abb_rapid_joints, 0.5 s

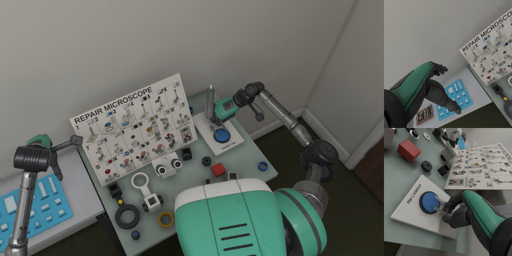R joints 63 58 -44 79 101 -75 -78, 581 -320 53, 22 -3 -98, 12 99 -1, 7, tips 15 36 125, 24 57 126, 7 59 125, -10 41 61, -21 40 55. L joints 103 62 -53 101 75 -98 33, 540 296 341, 0 0 -100, -100 0 0, 96, tips 15 12 123, 21 -106 124, 4 -106 125, -13 -107 122, -28 -104 102. Torso joints 179. Base. Camera -44 184 1229, 47 -27 -84, -48 -88 2
T_ROB_R: MoveAbsJ [62.8,58.4,-44.2,79.3,100.8,-74.9,-78.4], vmax, fine, tool0;
T_ROB_R: g_MoveTo 7.1;
T_ROB_R: Set_thumb [15.1,36.1,124.7];
T_ROB_R: Set_index [24.0,57.2,125.6];
T_ROB_R: Set_middle [6.7,59.2,124.9];
T_ROB_R: Set_ring [-9.6,41.1,61.5];
T_ROB_R: Set_little [-21.2,40.1,55.5];
T_ROB_L: MoveAbsJ [103.4,61.5,-52.7,101.4,75.1,-98.0,33.4], vmax, fine, tool0;
T_ROB_L: g_MoveTo 96.0;
T_ROB_L: Set_thumb [15.1,12.0,123.1];
T_ROB_L: Set_index [21.1,-105.7,124.2];
T_ROB_L: Set_middle [4.0,-106.2,125.3];
T_ROB_L: Set_ring [-12.5,-106.9,121.5];
T_ROB_L: Set_little [-28.1,-104.4,102.2];
Set_torso [179.3];
Set_base [0.0,0.0,0.0];

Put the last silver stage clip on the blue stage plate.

T_ROB_R: MoveAbsJ [61.6,58.0,-44.3,78.8,100.6,-73.8,-79.4], vmax, fine, tool0;
T_ROB_R: g_MoveTo 0.0;
T_ROB_R: Set_thumb [15.5,41.8,122.6];
T_ROB_R: Set_index [24.0,55.1,125.4];
T_ROB_R: Set_middle [6.6,57.3,124.1];
T_ROB_R: Set_ring [-9.6,41.2,61.4];
T_ROB_R: Set_little [-20.9,40.1,55.4];
